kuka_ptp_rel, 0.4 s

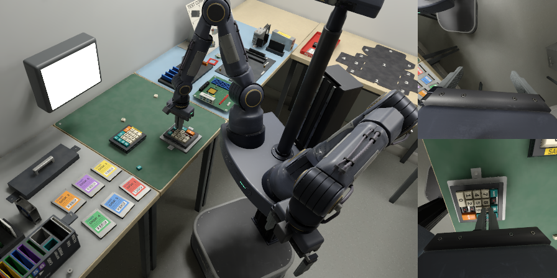R joints 4 20 -27 135 -27 19 143, 280 -326 58, 0 0 -100, 55 -83 0, 5. L joints 16 -5 -3 92 -19 87 -19, 327 412 357, 0 0 -100, 0 100 0, 110. Torso joints 549. Base. Camera 708 623 1054, -37 -60 -71, -90 42 11

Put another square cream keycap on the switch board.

R: PTP_REL {A1 18.61, A2 -3.17, A3 9.72, A4 -7.90, A5 2.67, A6 7.09, A7 -38.20}
R: GRIP(29.7)
L: PTP_REL {A1 0.01, A2 0.03, A3 0.00, A4 0.04, A5 0.00, A6 -0.06, A7 0.01}
